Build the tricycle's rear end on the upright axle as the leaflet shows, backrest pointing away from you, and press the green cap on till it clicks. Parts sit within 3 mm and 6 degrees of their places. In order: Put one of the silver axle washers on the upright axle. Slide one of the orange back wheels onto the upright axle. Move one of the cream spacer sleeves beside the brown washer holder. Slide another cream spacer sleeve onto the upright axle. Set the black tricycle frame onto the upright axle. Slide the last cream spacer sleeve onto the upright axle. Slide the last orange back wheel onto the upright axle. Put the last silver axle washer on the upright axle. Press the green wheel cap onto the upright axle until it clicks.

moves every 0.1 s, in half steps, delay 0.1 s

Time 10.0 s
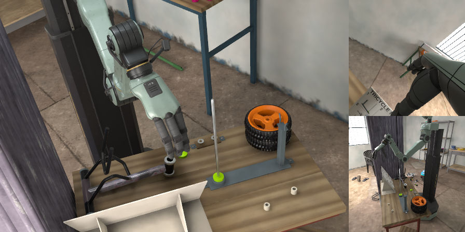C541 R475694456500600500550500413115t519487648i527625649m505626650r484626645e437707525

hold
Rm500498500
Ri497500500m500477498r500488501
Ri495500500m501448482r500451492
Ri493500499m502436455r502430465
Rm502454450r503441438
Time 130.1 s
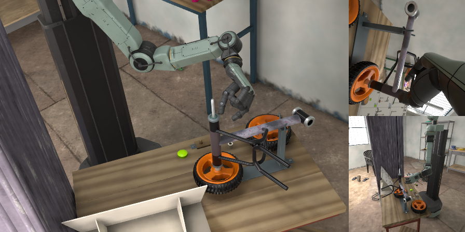C541 R517754538447551432579501439017t520530648i520582649m508552589r486549579e443736610

R496592556508450498500t501511498i501490498m500500497r500500498
R494592553508448498500t500499500i500500501m499500501r500500501
R495592554506448499500i499503501
R496590556506450499500m500500502
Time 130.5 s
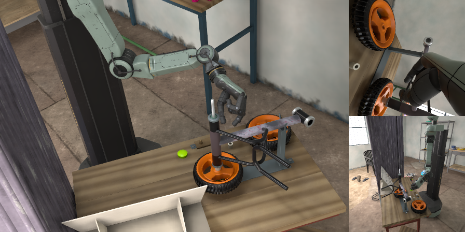C541 R518775550476555420596503473012t520534648i521579650m508552588r487549579e420746616

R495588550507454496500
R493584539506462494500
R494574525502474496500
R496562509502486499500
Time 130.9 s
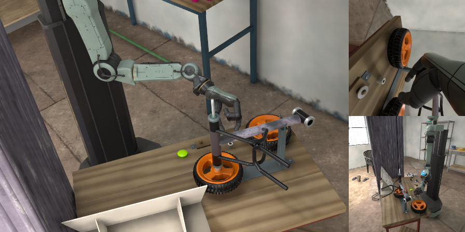C541 R518793560503558419600501504018t520529648i520582650m508552590r486549580e403749619

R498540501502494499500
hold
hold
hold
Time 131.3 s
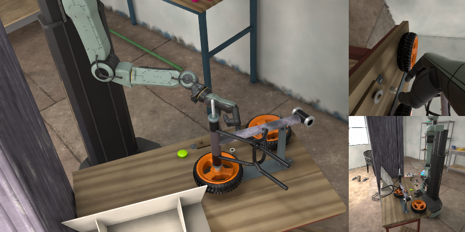C541 R518800561507558419600500509018t520529648i520582650m508552590r486549580e401749619

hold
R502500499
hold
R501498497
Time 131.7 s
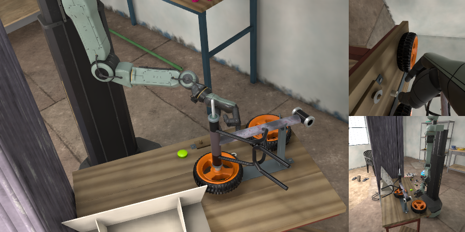C541 R518800561507559419600500509018t520529648i520582650m508552590r486549580e401749619

R503490477
R507480454
R509476438
R508480437
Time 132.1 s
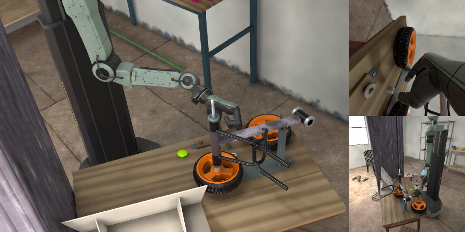C541 R519797554507559419600500509018t520529648i520582650m508552590r486549580e403749618

R506506456
R502532480
R499528494500500500500
hold
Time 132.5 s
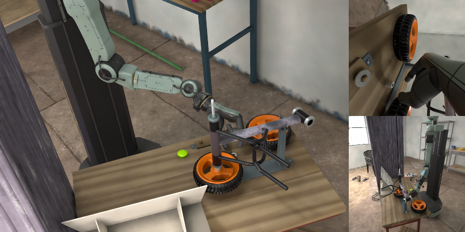C541 R520800546507559419600500509018t520529648i520582650m508552590r486549580e407749616

hold
R499514498
R498528497
R499538494
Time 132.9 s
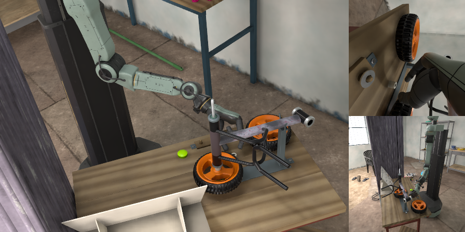C541 R520802545507559419600500509018t520529648i520582650m508552590r486549580e407748616

R500538493
R500534496
R501526497
R499514498
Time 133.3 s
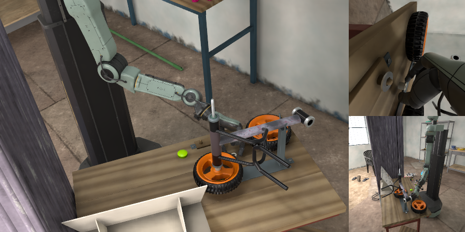C541 R520810544507559419600500509018t520529648i520582650m508552590r486549580e409748615

hold
R500500500
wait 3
Rt500503500i501496500
Rt500505500i501494500
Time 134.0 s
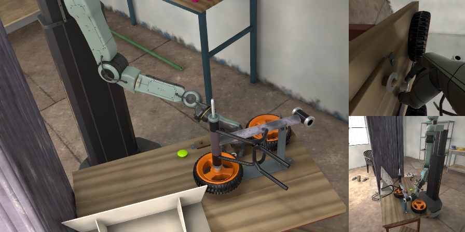C541 R520811544507559419600500509018t520529648i520582650m508552590r486549580e410748614

hold
Rt500504500i500494500
Rt500503500i500495500
Rt500503500i501494500
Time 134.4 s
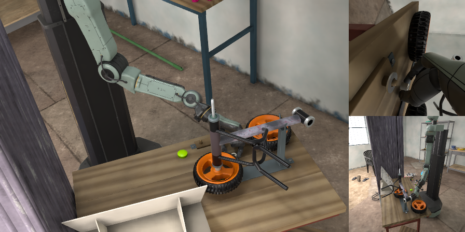C541 R520811544507559419600500509009t520535648i521575650m508552589r486549580e410748614

Rt500503500i501494500
Rt500504500i501494500
Rt500502500i500497499r500500499
Rt500506498i501494497m500500497r500500497
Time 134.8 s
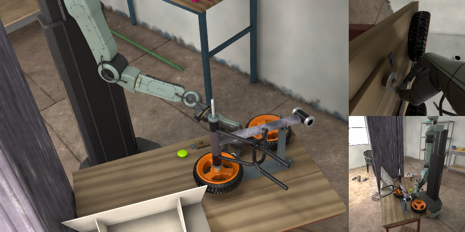C541 R520811544507559419600500509006t520536649i521571651m508552589r486549580e410748614

Rt501510497i502490496m500499496r500500496
hold
Rt501510497m500500496r500500497
Rm500500496r500500497
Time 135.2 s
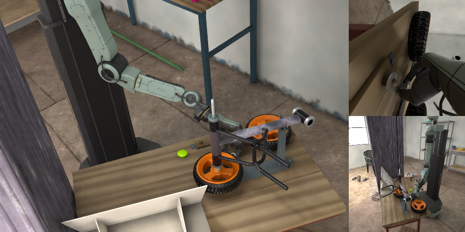C541 R520811544507559419600500509004t520537648i522570650m508551586r487549576e410748614

Ri501490497m500500496r500500497
Rt501509498m500500496r500501497
Rm500500496r500501497
R498486501500502500500
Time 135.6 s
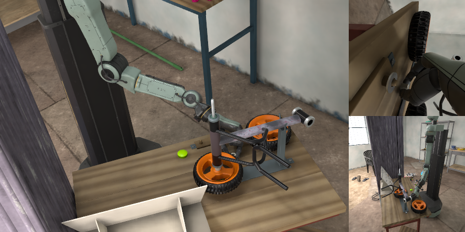C541 R520811544507559419600500509004t520537648i522570650m508552580r486549572e410748614

R497462499501506502500m500501497r500501497
R496436500500510504500
R495414499501514506500
R494398494500518507500t502510498m500501499r500501498
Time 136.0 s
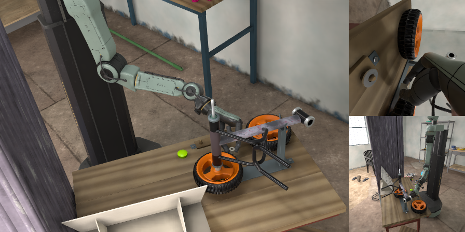C541 R519801544502559419600502503005t519537648i522570650m508553577r486551569e408748615

R496388486497518507500
R498384480496516505500
R500382477496516505500
R500382477498514504500
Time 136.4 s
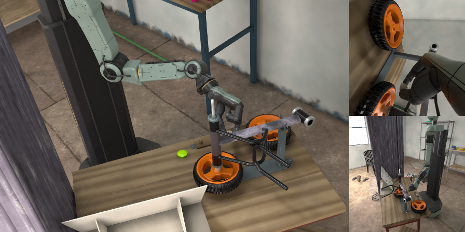C541 R517776541490558419599506491005t520537649i522570650m508554576r486552567e411748615

R498380478497514502500
R495382477498514501500
R495382477500514500500
R492384472499514498500
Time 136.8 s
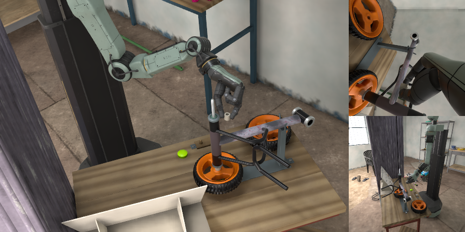C541 R516750536482557420598506482005t520537649i522570650m508554576r486552567e421745611

R488384465501512497500
R483388457501512497500
R477392451500512496500
R472404447500512496500
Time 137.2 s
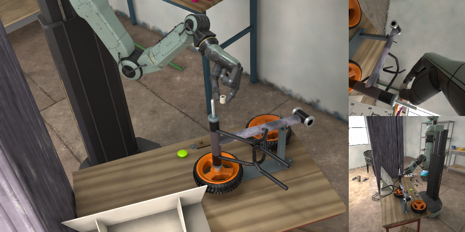C541 R513725528476558422596504474005t520537649i522570650m508554576r486552567e433740605

R472418447500512496500
R474446453500508496500
R478484464499506498500
R485506479499504498500
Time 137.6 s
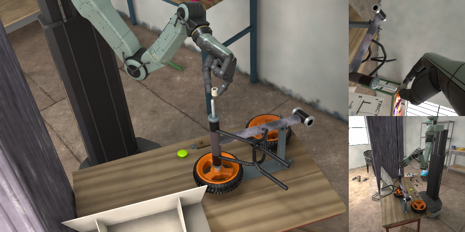C541 R507710517473559424594500467005t520537649i522570650m508554576r486552567e440734596

R493506492
hold
hold
hold
R500504504
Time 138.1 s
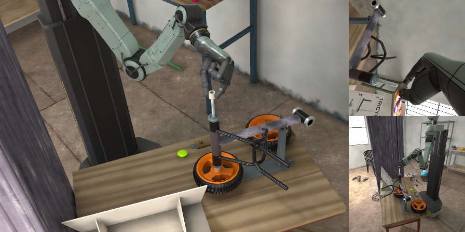C541 R505711515473559424594500466005t520537649i522570650m508554576r486552567e439735595

R500508507
R499508505
R499508503
R500510500
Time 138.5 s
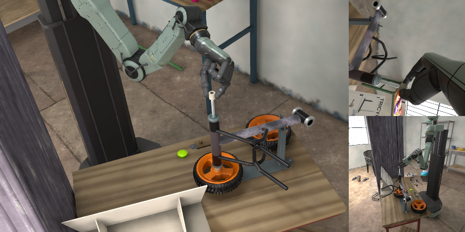C541 R505712516473559424594500466005t520537649i522570650m508554576r486552567e438736596

R500510500
R500508500
R500508500
R500508500
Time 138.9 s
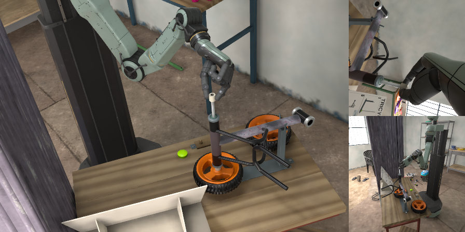C541 R505714516473559424594500466005t520537649i522570650m508554576r486552567e437736597

R500508500499500498500
R500508500
R500508500
hold
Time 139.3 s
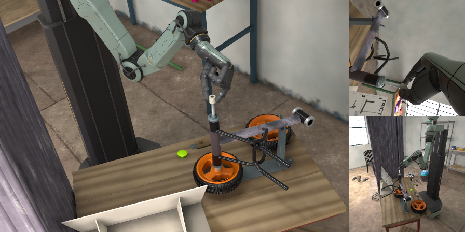C541 R505716516473559424594499466005t520537649i522570650m508554576r486552567e436737598

hold
hold
R501518502
R501536502
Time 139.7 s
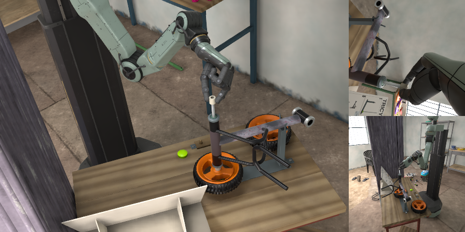C541 R505717516473559424594499466005t520537649i522570650m508554576r486552567e435737598

R500548500
R500552500
R500544500
R499532503500500500500
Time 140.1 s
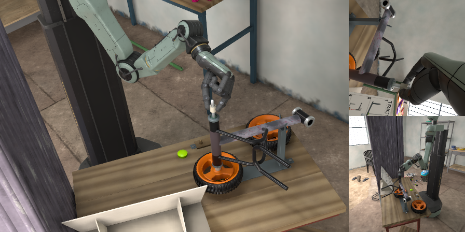C541 R505727516473559424594499466005t520537649i522570650m508554576r486552567e431740600

R501516502
R500506500
hold
hold
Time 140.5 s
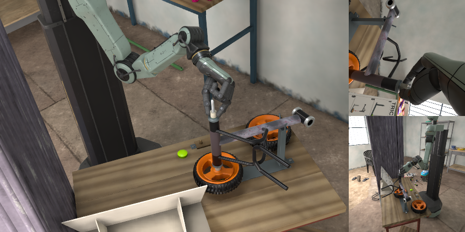C541 R505731516473559424594499466005t520537649i522570650m508554576r486552567e429741602

Rt501508498i501493498
Rt500503499i500498499
Rt500499500i500501500
hold
Rt500499500
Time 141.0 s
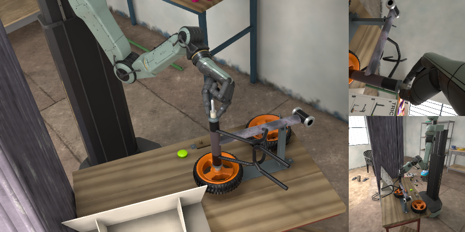C541 R505731516473559424594499466007t520537649i521571650m508554576r486552567e429741602

Rt500499500i500501500
Rt500497500i499503500
Rt500493500i498509500m500500502r500499504
Rt500493500i499510500m500497505r500499506
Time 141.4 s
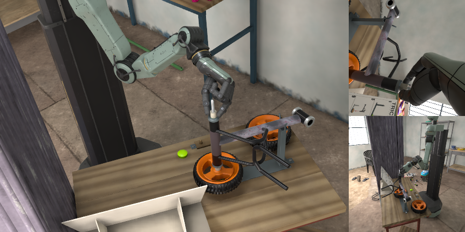C541 R505731516473559424594499466009t520535649i521573650m508554576r486552567e429741602

Rt500496500m500499508r500499506
Rt500499500m500500505r500499506
Rt500501500m500500503r500499506
R501500502m500500503r500498505
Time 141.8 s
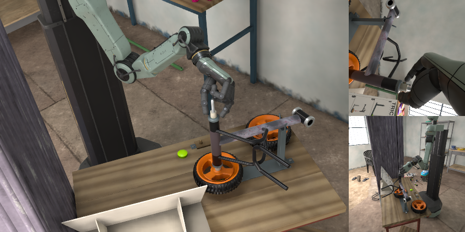C541 R505731516473559424594499466020t519529649i520583650m508552583r487550574e429741602

R504496514r500499503
R510490529m500500503
R515480540m499500503
R516470546
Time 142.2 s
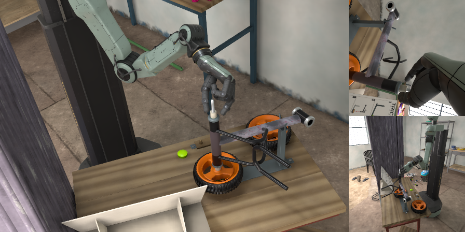C541 R506730519473559424594499466019t520529649i520583650m508552586r487548579e429741603

R516460549m500501502
R514458543
R510472524
hold
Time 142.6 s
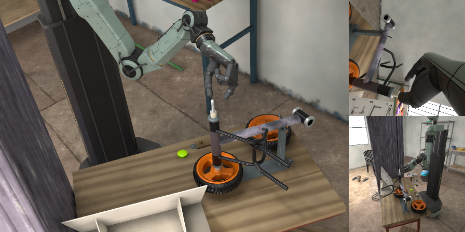C541 R510722529473559424594499466019t520529649i520583650m508552589r487548579e434740605

hold
hold
hold
Rt500496501i500506501m499500504r500500501
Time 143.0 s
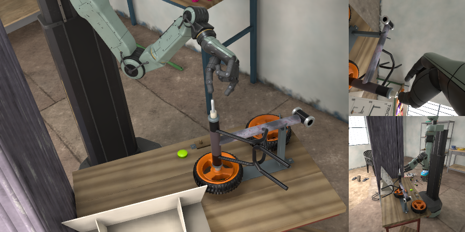C541 R510721530473559424594499466019t520529649i520583650m508553589r487548579e435739605

Rt500483502i500517502m498504524r500498515
Rt500472502i500532501m497529550r498512546
Rt500464498i503532498m498556552r497546562
Rt500474496i504520497m499566532r497574546
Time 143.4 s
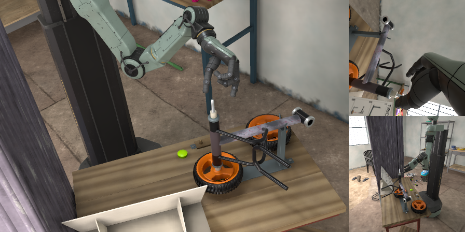C541 R510721530473559424594499466062t519507651i521610652m506567630r486551614e435739605

Ri503510497r499564518
Ri504505499m500521501
Rm500507500r500512498
Rt500499500r500504499
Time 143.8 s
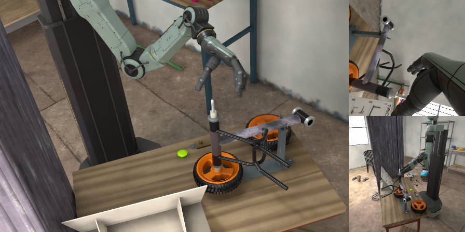C541 R510721530473559424594499466115t519488647i526622650m505624650r484624646e435739605

hold
hold
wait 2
R513516511
R529536525503498501500
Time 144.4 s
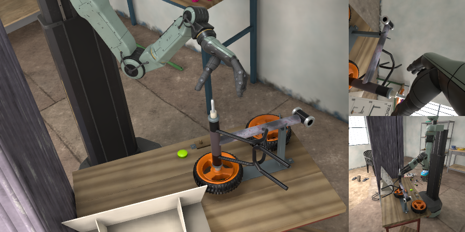C541 R510721530473559424594499466115t519487647i527624650m505626650r483626645e435739605

R542550535
R554560542504496500500
R560570548506494499500
R563576550506492499500
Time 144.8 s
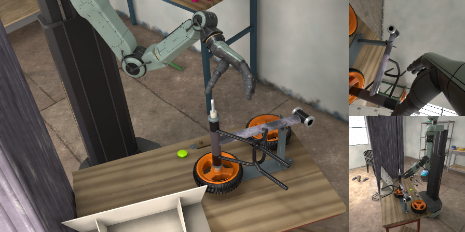C541 R520732538474560425594500467115t519487647i527624650m505626650r483626645e436739608

R563578553507492500500
R561578554509490499500
R560582553508488498500
R561582550509488499500
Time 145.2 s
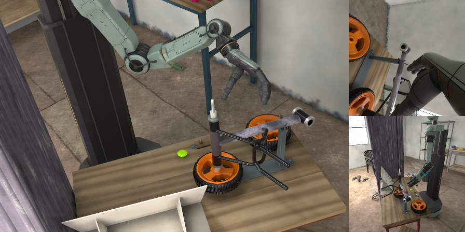C541 R534749549477564427596502472115t519487647i527624650m505626650r483626645e438739612

R563580546511488498500
R567578541514488496500
R573578535516488495500
R573578528516490492500
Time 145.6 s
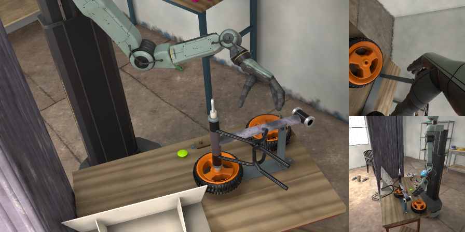C541 R548767559483569430598503480115t519487647i527624650m505626650r483626645e443736614

R559576520516492492500
R546572514515494493500
R526560508510496494500
R511548503
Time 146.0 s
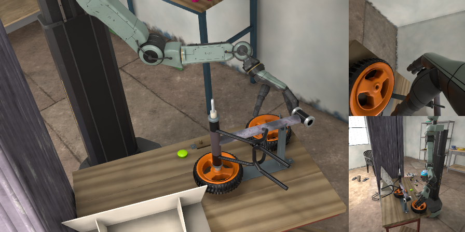C541 R562785565489577437599502485115t519487647i527624650m505626650r483626645e453730613

R503528501
R500506500503498498500
hold
hold
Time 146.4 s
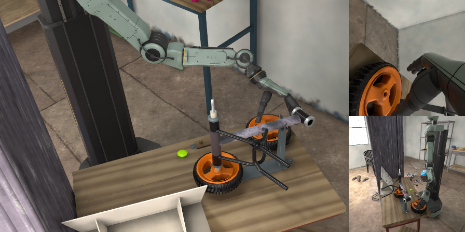C541 R564791565491579439599501486115t519487647i527624650m505626650r483626645e454729612

R501520497499500498500
R501538497
R500548500
R500550500
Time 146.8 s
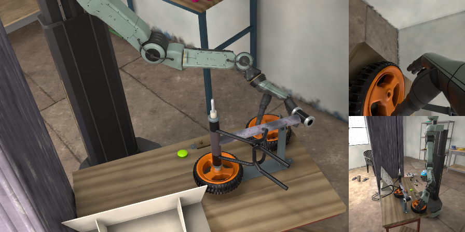C541 R564796565492579439599500487115t519487647i527624650m505626650r483626645e455728612

R498546501
R500534500
R498520501
hold
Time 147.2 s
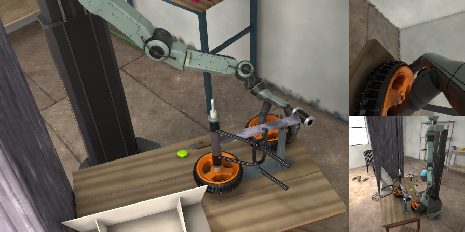C541 R564805565492579439599500487115t519487647i527624649m505626650r483626645e459725612

hold
hold
Rt500505502i501500500m500498500r500498500
Rm500495500r500494500
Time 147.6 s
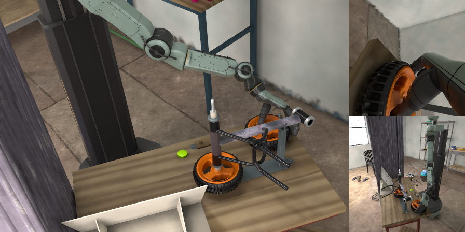C541 R564806565492579439599499487115t519486647i527625649m505626650r483626645e459725612

hold
Rt501500500m500495500r500494500
Rm500495500r500494500
Rm500495500r500494500
Rm500495500r500494500
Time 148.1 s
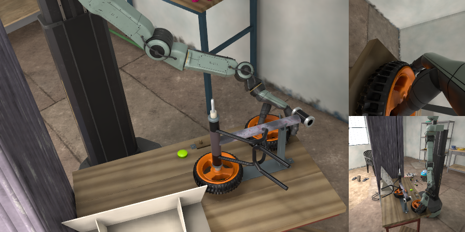C541 R564806565492579439599499487115t519486647i527625649m505618650r484617645e459725612

Rm500495500r500494500
Rm500495500r500494500
Rt500510503i500497501m500499500r500502500
Rt500521504i500492502m500497500
